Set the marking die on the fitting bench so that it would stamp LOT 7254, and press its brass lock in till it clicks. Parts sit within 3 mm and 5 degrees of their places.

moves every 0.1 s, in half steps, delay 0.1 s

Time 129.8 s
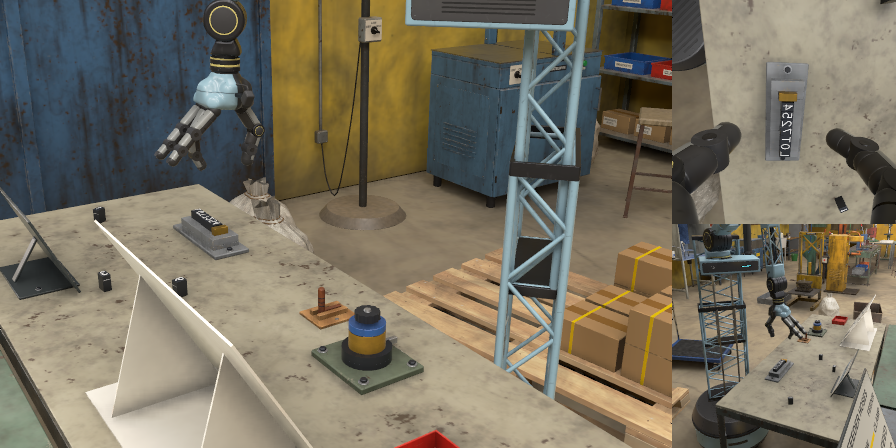C519 R442603649495600495418493444080t500448675i530625657m500551678r470625657e469421662

hold
hold
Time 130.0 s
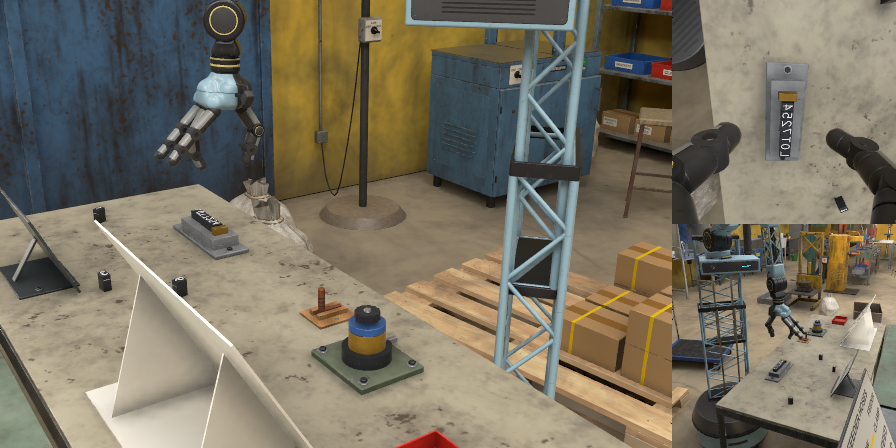C519 R442603649495600495418493444080t500448675i530625657m500551678r470625657e469421662

done
